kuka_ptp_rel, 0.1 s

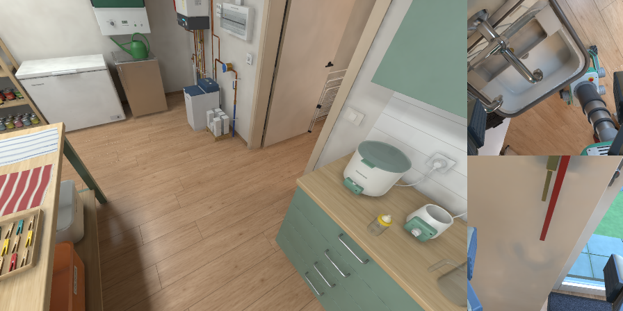R joints 129 1 28 94 1 30 -22, 706 -35 876, 85 40 -34, 41 -91 -4, 116. L joints 146 -4 5 47 0 -98 7, 580 222 1117, 0 0 -100, 0 -100 0, 116. Torso joints 237. Base. Camera -2528 -1221 1625, 10 73 -67, 99 -9 4

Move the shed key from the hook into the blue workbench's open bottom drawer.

R: PTP_REL {A1 -1.55, A2 -1.05, A3 -0.13, A4 -3.95, A5 0.16, A6 -2.07, A7 0.05}
R: GRIP(76.0)
L: PTP_REL {A1 0.08, A2 0.00, A3 0.01, A4 0.11, A5 0.00, A6 0.04, A7 0.01}
